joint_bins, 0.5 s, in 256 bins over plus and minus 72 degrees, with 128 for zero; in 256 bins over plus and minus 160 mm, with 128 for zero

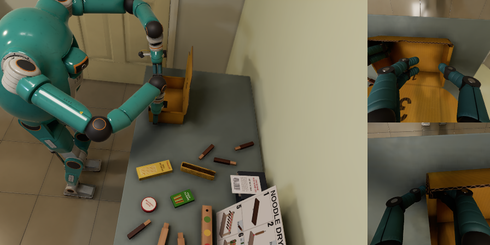R joints 73 42 -57 88 74 -93 -33, 503 -124 868, -1 4 -100, 0 100 4, 8, tips 0 -12 144, 12 14 145, -12 14 145. L joints 86 42 -58 96 79 -93 -21, 500 61 976, 14 -9 -99, 2 100 -8, 38, tips 0 28 145, 12 -27 146, -12 -27 146. Torso joints 473. Base. Camera 556 -1010 1956, 5 63 -77, 99 3 10

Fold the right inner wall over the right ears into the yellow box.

139 130 134 126 136 116 128 50 128 121 129 128 132 129 128 132 129 128 128 128 128 128 128 128 78 128 128 128 128 128 128 128 128 128 128 128 128 128
